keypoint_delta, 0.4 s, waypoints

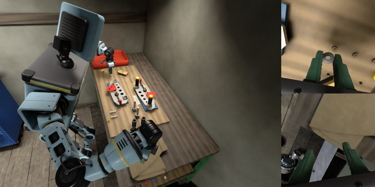R 82 698 325, 0 100 0, 45 0 89, 52. L -225 820 1201, 0 100 0, -43 0 90, 20. Base. Camera 903, 6 67 74, 100 -9 0

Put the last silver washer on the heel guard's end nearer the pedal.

R501501500499500500499500500 L540461375517499485483499515 B500500500
